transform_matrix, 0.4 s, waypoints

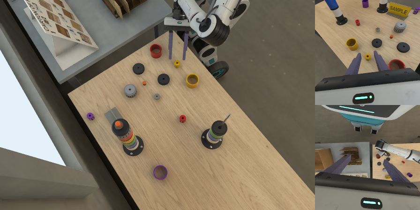R 300 53 482, 0 0 -100, 0 100 0, 128. L 345 300 65, 35 61 -71, 87 -50 0, 50. Base. Camera 632 824 1132, -10 -31 -94, -91 41 -4
right matrix: -1.000 0.000 0.000 0.300 0.000 1.000 0.000 0.053 0.000 0.000 -1.000 0.482; gripper: 0.128
left matrix: 0.352 0.867 0.353 0.345 0.611 -0.499 0.615 0.300 0.709 -0.001 -0.705 0.065; gripper: 0.050
base: 0.000 0.000 0.000

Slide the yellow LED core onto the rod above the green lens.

left matrix: 0.354 0.865 0.355 0.351 0.613 -0.502 0.610 0.314 0.706 0.002 -0.708 0.028
